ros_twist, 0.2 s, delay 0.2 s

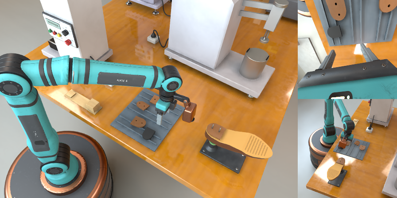R 577 215 127, -4 -10 -99, 25 96 -11, 78. Base. Camera 662 -421 1001, -15 63 -76, 97 25 1

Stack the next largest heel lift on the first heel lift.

twist: {linear: {x: -0.186, y: 0.022, z: -0.126}, angular: {x: -0.11, y: 0.04, z: 0.07}}
gripper: {position: 0.078}
cmd_vel: {linear: {x: 0.000, y: 0.000}, angular: {z: 0.00}}
